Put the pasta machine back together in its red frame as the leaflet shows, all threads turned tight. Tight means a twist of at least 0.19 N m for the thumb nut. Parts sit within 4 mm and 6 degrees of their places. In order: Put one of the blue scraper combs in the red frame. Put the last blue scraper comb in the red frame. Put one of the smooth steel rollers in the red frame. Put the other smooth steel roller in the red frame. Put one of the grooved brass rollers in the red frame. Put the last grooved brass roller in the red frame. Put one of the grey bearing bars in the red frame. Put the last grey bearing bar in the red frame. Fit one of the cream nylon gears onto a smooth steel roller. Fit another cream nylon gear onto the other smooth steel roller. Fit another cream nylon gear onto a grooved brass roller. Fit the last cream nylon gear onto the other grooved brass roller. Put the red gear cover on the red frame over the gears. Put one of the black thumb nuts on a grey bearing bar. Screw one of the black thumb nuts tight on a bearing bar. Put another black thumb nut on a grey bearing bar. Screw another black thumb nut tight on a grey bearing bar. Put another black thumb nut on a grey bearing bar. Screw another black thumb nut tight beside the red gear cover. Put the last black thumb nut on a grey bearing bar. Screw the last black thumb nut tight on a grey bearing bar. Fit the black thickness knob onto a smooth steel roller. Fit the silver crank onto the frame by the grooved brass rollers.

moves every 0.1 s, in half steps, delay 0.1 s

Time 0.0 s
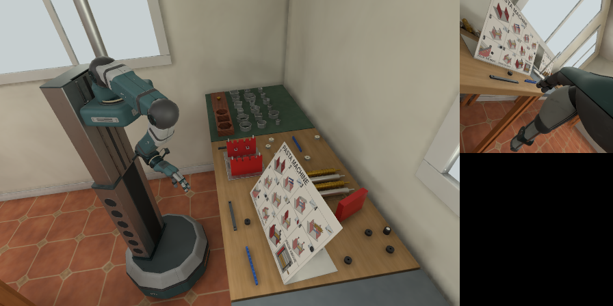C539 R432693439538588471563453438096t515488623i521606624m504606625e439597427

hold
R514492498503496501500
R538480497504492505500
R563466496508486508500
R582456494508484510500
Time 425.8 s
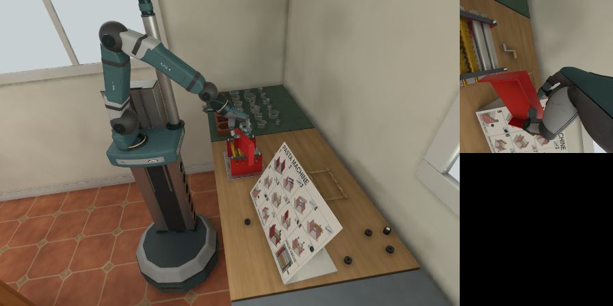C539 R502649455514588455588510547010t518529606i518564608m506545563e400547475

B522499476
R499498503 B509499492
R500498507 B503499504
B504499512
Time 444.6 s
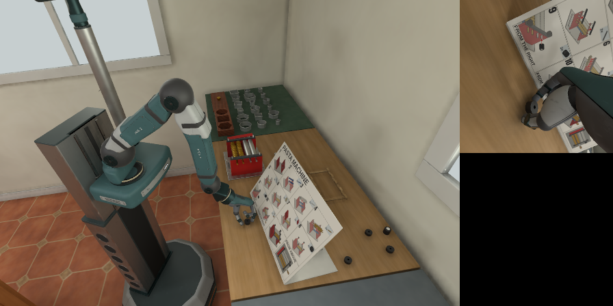C539 R501714405511593464595500530016t516525625i515568626m506543575e456576414

Rt499506500i500493500
Rt500503500i500495500
Rt501508498i501492498m500500499
Rt502515495i503485494m500500497
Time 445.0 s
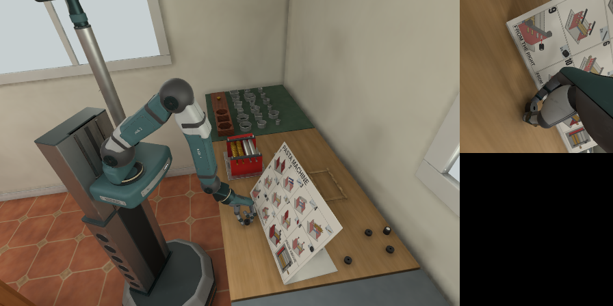C539 R501713405511593464595500530010t515528625i515563627m506543575e456576414

Rt503521493i504480492
Rm500500497
Rt503522493i503480493m500500497
Rm500500497
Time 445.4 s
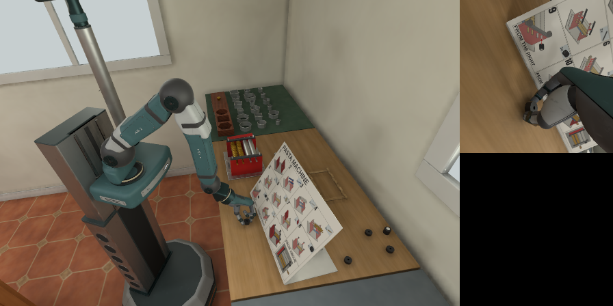C539 R501714405511593464595500530008t515529625i517562626m506544572e456576414

R500494500m500500497
R500484500
R500470500t503521493m500500497
R500460500
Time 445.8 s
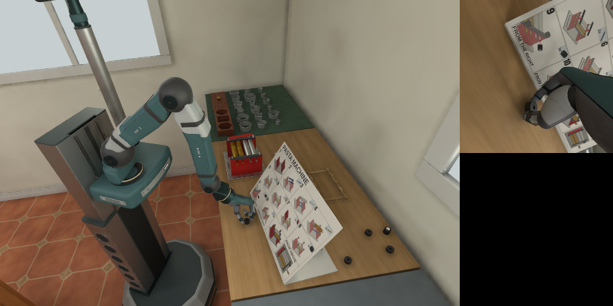C539 R501712405511593464595500530008t515530625i517562626m506544568e455575414

R500454500m500500497
R500456500
R500466500m500500497
hold
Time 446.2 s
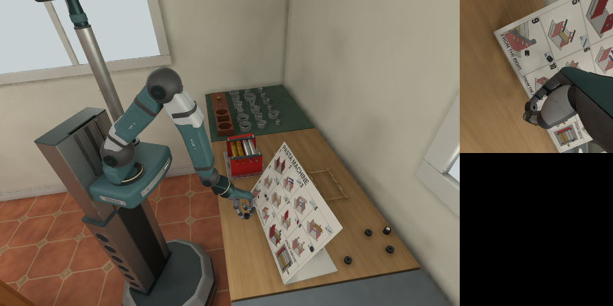C539 R501703405511593464595500530008t515530624i517562626m506544565e448567415

R500496500
Rt504521493m500501499
hold
R503492506500498500500
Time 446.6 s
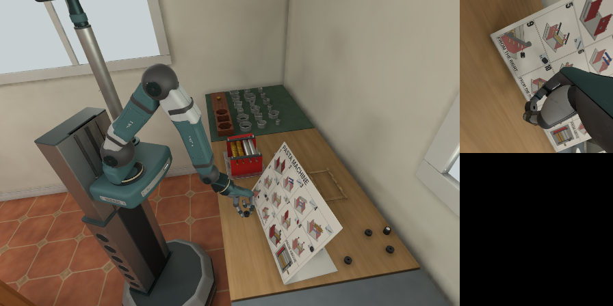C539 R501701405511593464595500530008t515530624i517562626m506544563e446566415

R509480517500496500500
R516462532500492497500
R524448545500488497500
R527438553500486497500
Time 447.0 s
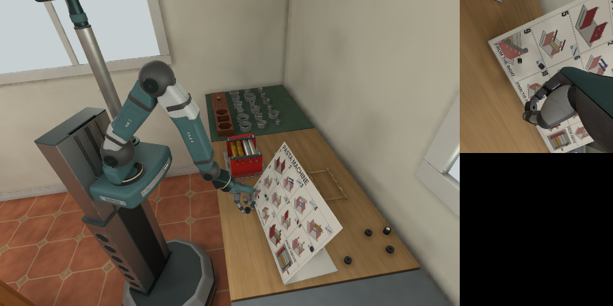C539 R503697409513593465594500533008t516530624i517562626m506545562e443563418

R531430560500486497500
R533426567501484496500
R532428571501484496500
R524442580501482499500
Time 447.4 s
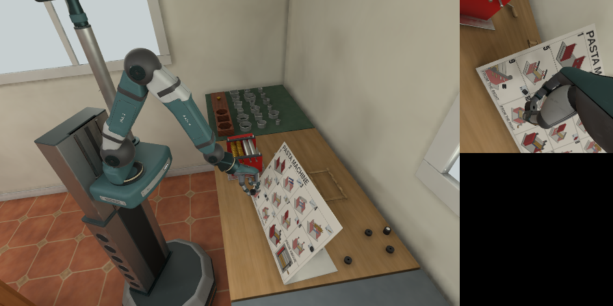C539 R510683420519592466590497543008t516530624i517562626m506545562e433556424

R511462593501478499500
R500480602501476499500
R492494608500476500500
R485500609500476500500
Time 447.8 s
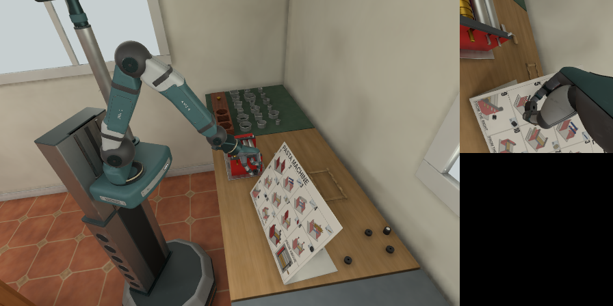C539 R513673441525592470582496557008t516530624i517562626m506545562e427553431

R478502608500476500500
R472500608503476500500
R469500606503476500500t504521493
R473502607500476500500
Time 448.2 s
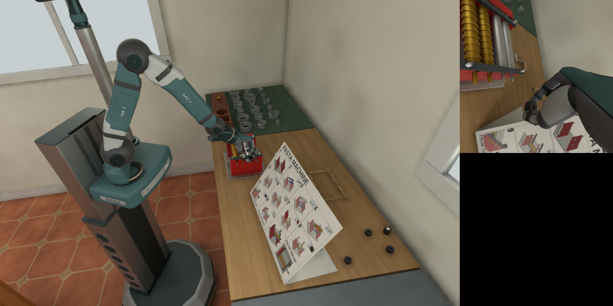C539 R508673463530592475571496571008t516530624i517562626m506545562e426553437

R483506608500476500500
R497510608501478501500
R513512609501482501500
R523512607503484500500
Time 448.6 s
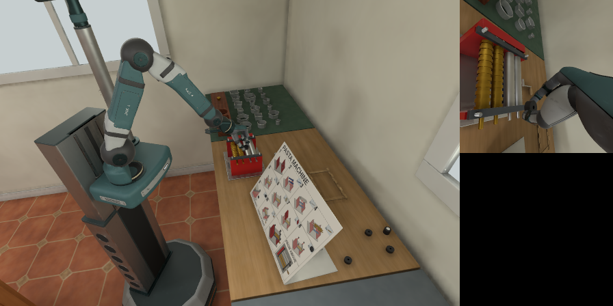C539 R506674482533592479559497580008t517530625i517562626m506545562e427555443

R526514604501484499500
R526512601501486499500
R527512597500488500500
R524512586500490500500
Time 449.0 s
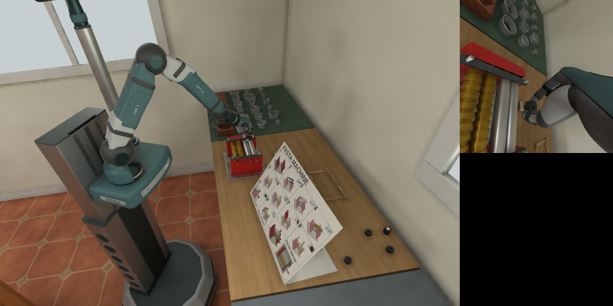C539 R512677503535592483550497586008t517530625i517562626m506545562e433562453

R519510570501492499500
R510506548501494499500
R503502523
hold
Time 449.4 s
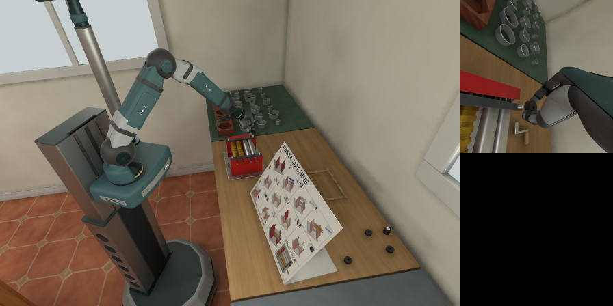C539 R516679518536592485545497589008t517530625i517562626m506545562e437568460

hold
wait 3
R499498499
hold
hold
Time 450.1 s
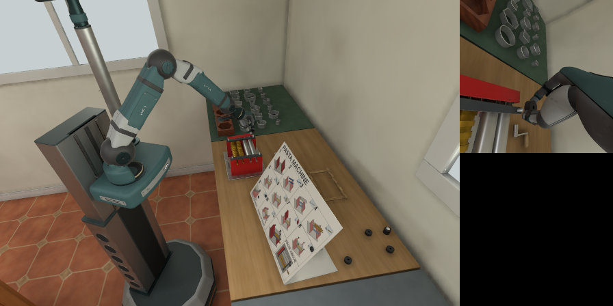C539 R516679518536592486544496590008t517530625i517562626m506545562e437568460

hold
R503510497
R507518496497498500500
R507520496
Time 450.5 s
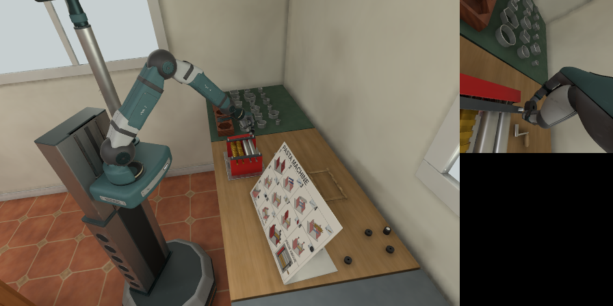C539 R516680518537592485544497590008t517530625i517562626m506545562e438569461

R503516497
R499508499
hold
hold
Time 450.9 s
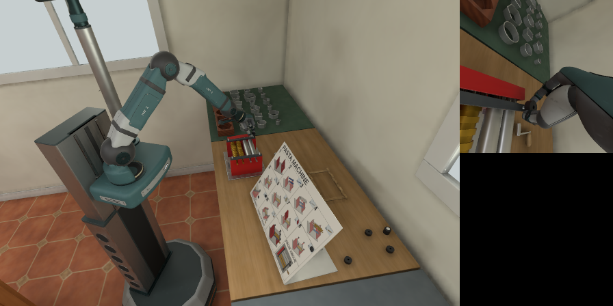C539 R517683518537592485544498590008t517530624i517562626m506545562e439570461

hold
R500504500501502501500
R500508500502506504500
R501506499505510510500
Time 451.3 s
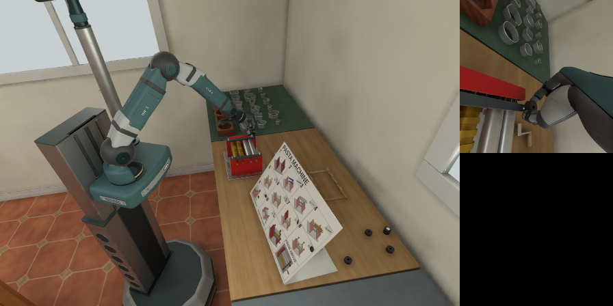C539 R517683518535592485545497589008t517530624i517562626m506545562e440571462

R500502500506516514500
R501502499509522520500
R501500499511526521500
R501500499512528519500
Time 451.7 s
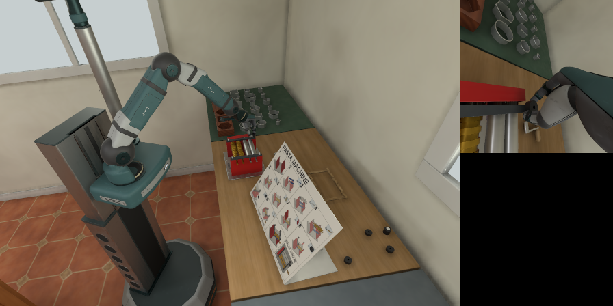C539 R517684518521597487558499581008t516530624i517562626m506545562e440571461

R501502499512528519500
R501500499513528518500
R500500497515528517500
R500500497516530515500t506520494i502479492
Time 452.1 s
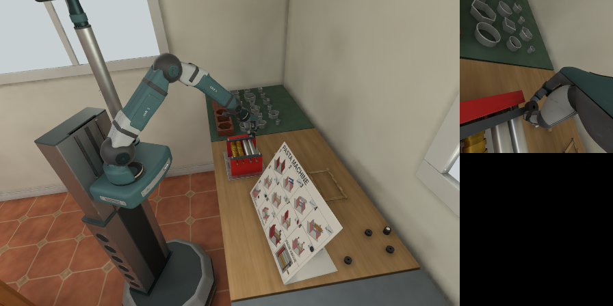C539 R517684518508599492572500570008t515530624i517562626m506545562e441572461

R500502497517530514500
R500502497516530512500
R498500496517530511500
R498502496517530511500
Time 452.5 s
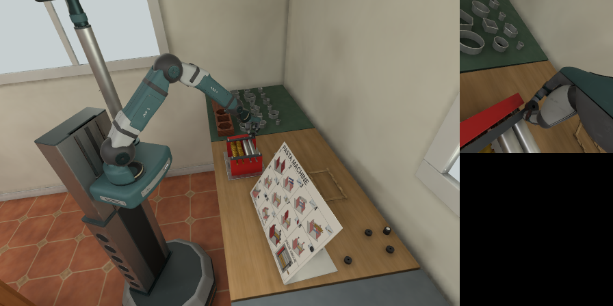C539 R517684517498600503585500553008t516530625i516562626m506545562e442572460

R497502497519530509500
R497502497521530509500
R498502496520530508500
R498502496521528506500
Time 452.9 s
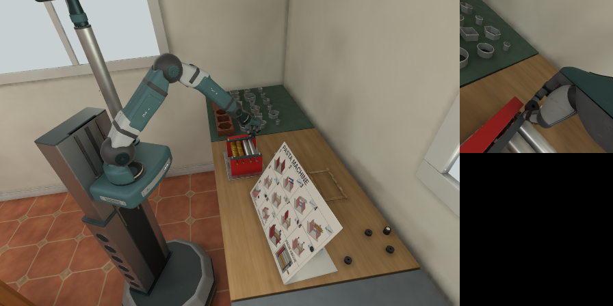C539 R517684517494598519594499533008t516531625i516563626m506545562e442572459

R497502494521528506500
R496502496521526506500
R497502497520522505500
R496500499511514503500
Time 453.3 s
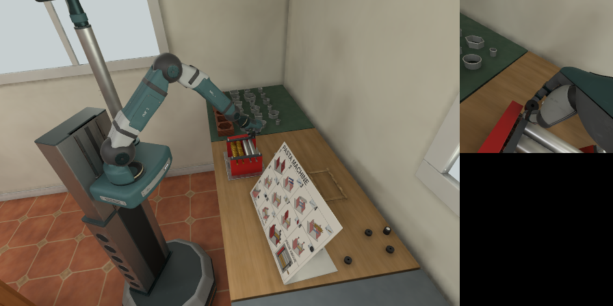C539 R517684517495594534599500515008t517531625i516563626m506545562e442571458

R497500500
hold
R496500502500500500500
Rt503514495i502483494
Rt501505499i501494499
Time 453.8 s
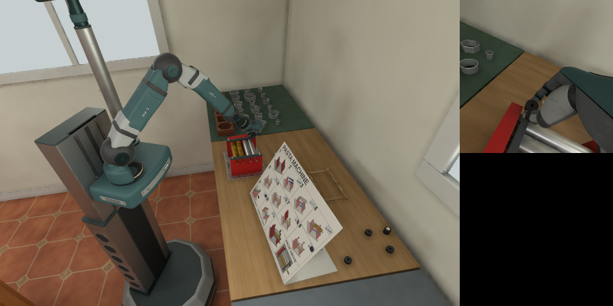C539 R517684517496592538599500511008t517531625i516563626m506545562e442571458

Rt500499500i500501500
Rt500497500i500503500
R499500501t500496500i500503500
hold
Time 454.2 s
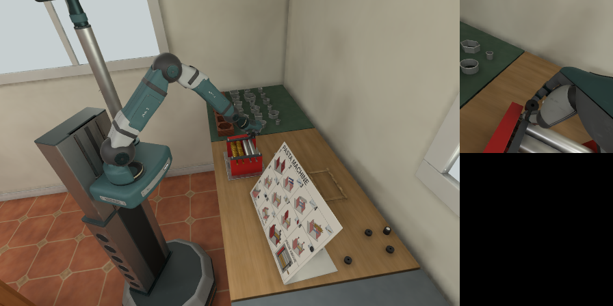C539 R517684517496592538599500511011t517529625i516566626m506545562e442571458

hold
Ri500501499m500499502
R500500500499498499500t499501500i499500499m500499506
R499500501493490496500m500500507
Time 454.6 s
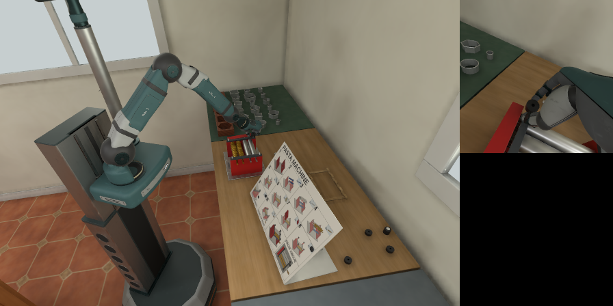C539 R517684517495592538599500511014t517526625i516567626m506544563e442571458

R500498503484480493500m500500506
R502498504479474494500t499501500i500499500m500498504
R502500504479474494500t499500500m500499504
R499500504480474492500m500500502
